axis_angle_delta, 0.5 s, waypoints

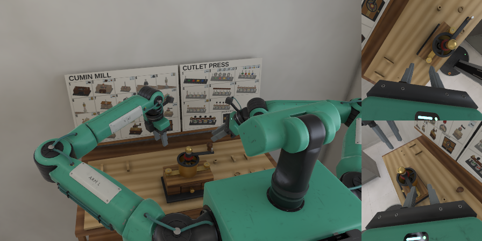R 565 -50 248, 32 65 -69, 90 -44 0, 30. L 585 174 257, 7 -16 -98, -91 -41 1, 41. Camera -290 343 932, 80 -23 -55, -27 -96 0

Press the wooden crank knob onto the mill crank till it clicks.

right position: 9.1 -3.1 -6.9; rotation: -0.24 0.23 -0.94 40.1; gripper: 4.8
left position: 1.8 3.8 -0.2; rotation: -0.03 -0.06 1.00 46.8
